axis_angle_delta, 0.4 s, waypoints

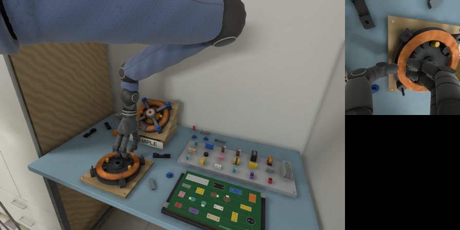R 587 -148 39, -19 -4 -98, -97 -17 19, 16, tips 0 -21 159, 15 17 161, -15 18 161. Base. Camera 87 -697 583, 76 48 -44, 54 -84 1

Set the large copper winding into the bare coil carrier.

position: 0.0 0.0 0.1; rotation: -0.29 0.96 -0.04 0.4; gripper: 2.4; thumb: 0.0 -0.4 0.0; index: 0.0 0.5 0.0; middle: 0.0 0.5 0.0
base: 0.0 0.0 0.0
